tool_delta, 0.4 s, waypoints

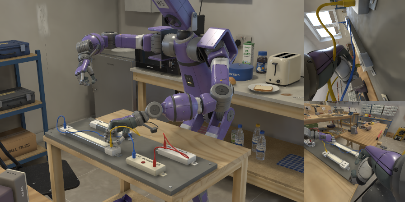R -301 505 1826, 41 88 -22, -46 0 -89, 12, tips 18 28 106, 17 66 108, 6 43 74, -10 40 66. L -176 622 1399, -46 47 -75, 86 2 -51, 0, tips 18 -35 106, 19 -56 108, 6 -44 63, -10 -43 57. Base. Camera 689, 0 31 95, 100 1 0

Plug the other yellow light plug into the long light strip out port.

R500500500500500500501t500500500i500501500m500500500r500500500 L504501502500500500500t504474482i506524481m500499499r500500499 B500500500
